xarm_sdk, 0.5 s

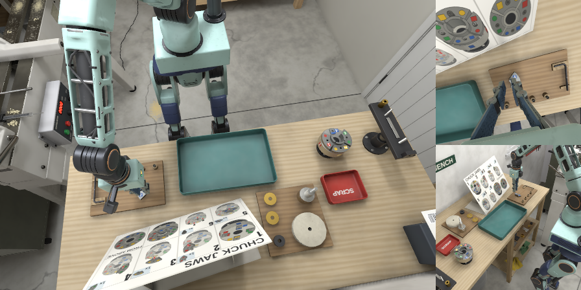R 531 -195 86, 0 0 -100, 0 -100 0, 17. Base. Camera 742 29 809, -41 5 -91, 16 99 -2
arm.set_servo_cartesian([531.1, -195.1, 85.6, 179.8, 0.2, -0.1])
arm.set_gripper_position(105)
base.move(0.0, 0.0, 0.0)

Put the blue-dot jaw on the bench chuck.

arm.set_servo_cartesian([530.4, -196.3, 71.4, 179.4, 0.2, 0.0])
base.move(0.1, 0.1, 0.0)
